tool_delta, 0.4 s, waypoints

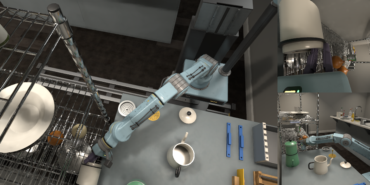R -221 836 87, -74 30 -60, -41 -91 5, 14. Camera 918, 0 89 45, 100 0 0

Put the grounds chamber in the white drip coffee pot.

R505512494500500499486
